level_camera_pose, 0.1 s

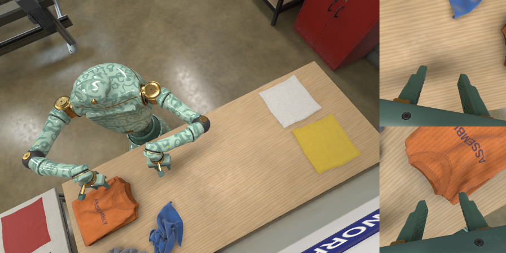R -558 1104 107, 1 98 -18, -100 0 -8, 49. L -240 1107 197, 3 98 -21, -100 1 -9, 49. Base. Camera 2189, -9 93 36, 100 9 0
R360776277501598482400500492049 L440777299503598479400501491049 B500500500

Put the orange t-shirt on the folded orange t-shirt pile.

B523450552
